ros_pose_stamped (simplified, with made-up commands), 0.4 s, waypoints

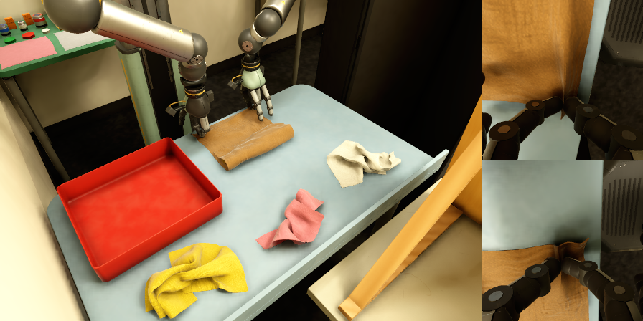R 352 -61 26, -2 0 -100, -100 0 2, 0, tips 0 -10 145, 23 78 145, 0 5 147, -23 78 145. L 338 161 25, 2 0 -100, -100 -4 -2, 0, tips 0 10 145, 23 -78 145, 0 -7 147, -23 -78 145. Base. Camera 1103 -440 714, -58 41 -70, 60 80 -2
right_pose: {position: {x: 0.3516, y: -0.0610, z: 0.0256}, orientation: {x: 0.708, y: -0.706, z: -0.005, w: 0.009}}
right_gripper: {position: 0.0000}
right_thumb: {thumb_x: 0.0000, thumb_y: -0.0104, thumb_z: 0.1452}
right_index: {index_x: 0.0230, index_y: 0.0782, index_z: 0.1449}
right_middle: {middle_x: 0.0000, middle_y: 0.0055, middle_z: 0.1470}
right_ring: {ring_x: -0.0230, ring_y: 0.0778, ring_z: 0.1448}
left_pose: {position: {x: 0.3377, y: 0.1608, z: 0.0255}, orientation: {x: -0.721, y: 0.693, z: -0.008, w: 0.008}}
left_gripper: {position: 0.0000}
left_thumb: {thumb_x: 0.0000, thumb_y: 0.0098, thumb_z: 0.1451}
left_index: {index_x: 0.0230, index_y: -0.0782, index_z: 0.1448}
left_middle: {middle_x: 0.0000, middle_y: -0.0072, middle_z: 0.1472}
left_ring: {ring_x: -0.0230, ring_y: -0.0778, ring_z: 0.1449}
base: {forward: 0.0000, left: 0.0000, turn_left: 0.000}

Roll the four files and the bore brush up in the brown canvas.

right_pose: {position: {x: 0.3284, y: -0.0610, z: 0.0256}, orientation: {x: 0.708, y: -0.706, z: -0.005, w: 0.009}}
right_thumb: {thumb_x: 0.0000, thumb_y: 0.0063, thumb_z: 0.1373}
right_index: {index_x: 0.0230, index_y: 0.0779, index_z: 0.1451}
right_middle: {middle_x: 0.0000, middle_y: -0.0182, middle_z: 0.1341}
right_ring: {ring_x: -0.0230, ring_y: 0.0783, ring_z: 0.1451}
left_pose: {position: {x: 0.3191, y: 0.1605, z: 0.0251}, orientation: {x: -0.721, y: 0.693, z: -0.008, w: 0.007}}
left_thumb: {thumb_x: 0.0000, thumb_y: -0.0062, thumb_z: 0.1371}
left_index: {index_x: 0.0230, index_y: -0.0784, index_z: 0.1447}
left_middle: {middle_x: 0.0000, middle_y: 0.0177, middle_z: 0.1343}
left_ring: {ring_x: -0.0230, ring_y: -0.0787, ring_z: 0.1448}
base: {forward: -0.0002, left: 0.0000, turn_left: 0.000}
